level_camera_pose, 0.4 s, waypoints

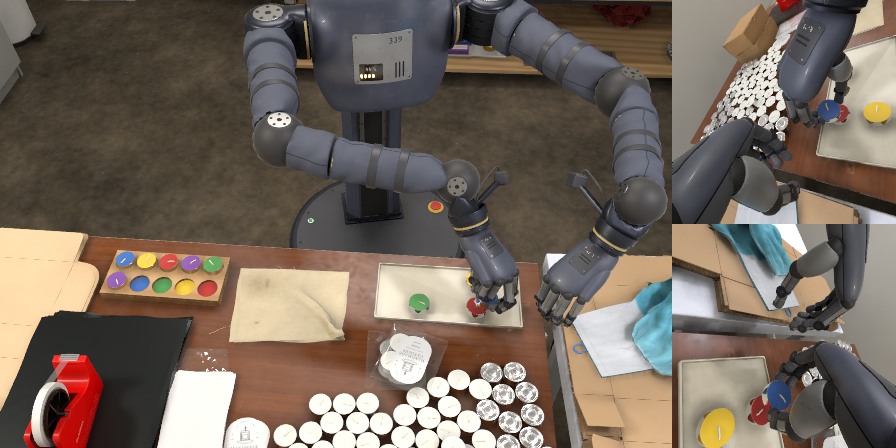R 215 972 664, -11 99 -13, 65 -2 -76, 31, tips 14 24 124, 24 69 125, 6 69 124, -9 40 60, -21 40 54. L 321 941 625, 0 100 0, 83 -1 56, 25, tips 15 -27 124, 21 -67 125, 4 -67 125, -13 -68 121, -28 -70 110. Base. Camera 1032, -4 76 65, 100 5 0
R554743416489599487565498424031t500500500i500500500m500500500r500500500l500500500 L580735406500600500583499556025t500500500i500500500m500500500r500500500l500500500 B500500500

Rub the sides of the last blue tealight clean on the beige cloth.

R527743417472591469570497428015t502514497i499490498m500495499r499501498l500501497 L555736407500600500583500556026m500500501
